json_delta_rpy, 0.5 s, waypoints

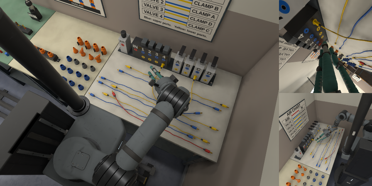R 98 559 92, -70 60 -39, 30 -25 -92, 27. Base. Camera 304 59 979, -22 35 -91, 90 43 -5

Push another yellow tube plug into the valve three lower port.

{"arm": {"position": {"x": -92.6, "y": -13.4, "z": -31.5}, "rotation": {"roll": -0.5, "pitch": -0.2, "yaw": 17.4}}}
